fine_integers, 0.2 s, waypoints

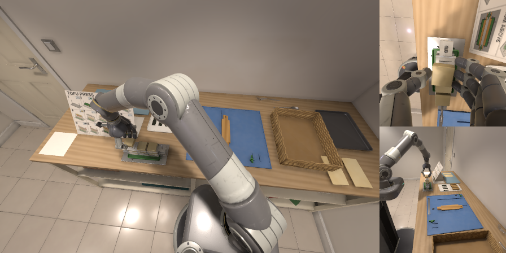R 352 583 157, -4 1 -100, 100 7 -4, 47, tips 0 -36 176, 30 33 178, 0 34 178, -30 33 178. Base. Head 10 55. Camera 11 169 873, 57 10 -82, 17 -99 0
35161,58274,15683,-21130,-22775,377,4673,0,-3569,17613,3034,3328,17770,0,3434,17840,-3034,3292,17828,0,0,0,1733,9582

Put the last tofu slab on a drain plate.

35265,58310,15259,-21081,-22917,466,4372,0,-3375,17566,3034,3347,17768,0,3312,17807,-3034,3256,17795,-2,2,3,1731,9582
